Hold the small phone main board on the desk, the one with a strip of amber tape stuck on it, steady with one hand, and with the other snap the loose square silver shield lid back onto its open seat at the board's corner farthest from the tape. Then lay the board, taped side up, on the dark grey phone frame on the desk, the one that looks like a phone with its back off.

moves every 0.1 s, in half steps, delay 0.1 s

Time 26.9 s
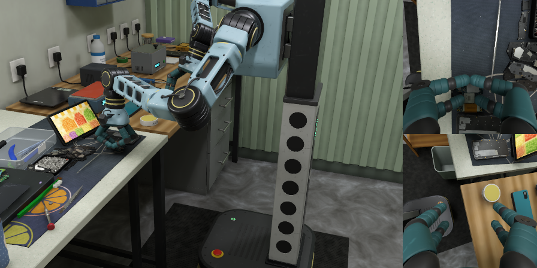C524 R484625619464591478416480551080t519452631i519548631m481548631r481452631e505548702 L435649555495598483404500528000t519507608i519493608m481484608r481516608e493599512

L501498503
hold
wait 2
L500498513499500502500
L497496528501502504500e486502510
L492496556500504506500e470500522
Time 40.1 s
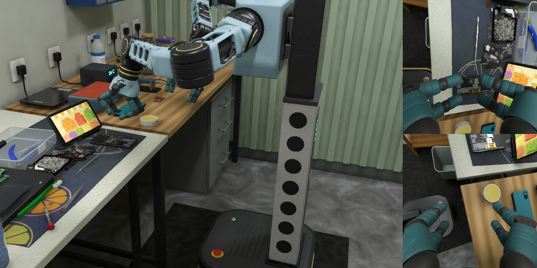C524 R484625618464591478416480551080t519452631i519548631m481548631r481452631e505548702 L439621556468595496408470527023t519520609i519481609m481480609r481520609e499554495

L513478487505500504500
hold
hold
hold
hold
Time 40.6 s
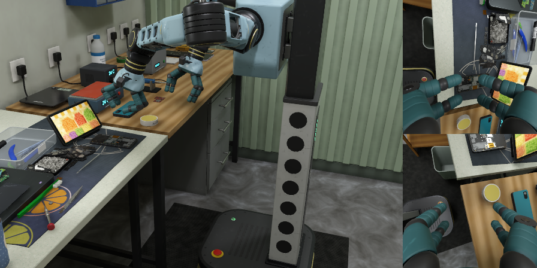C524 R484625618464591478416480551080t519452631i519548631m481548631r481452631e505548702 L441617554466594498409467526023t519520609i519481609m481480609r481520609e502543495

hold
hold
hold
hold
hold
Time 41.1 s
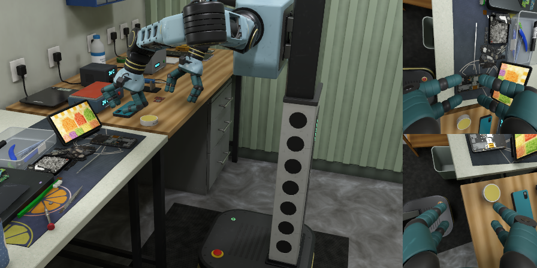C524 R484625618464591478416480551080t519452631i519548631m481548631r481452631e505548702 L441617554466594498409467526023t519520609i519481609m481480609r481520609e502543495

hold
hold
hold
hold
hold
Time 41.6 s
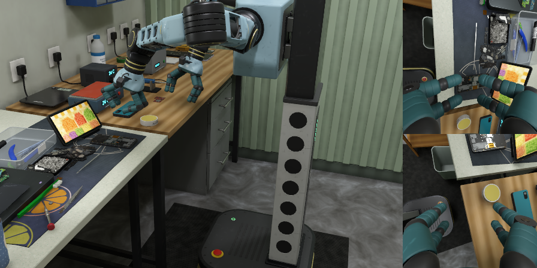C524 R484625618464591478416480551080t519452631i519548631m481548631r481452631e505548702 L441617554466594498409467526023t519520609i519481609m481480609r481520609e502544495

done
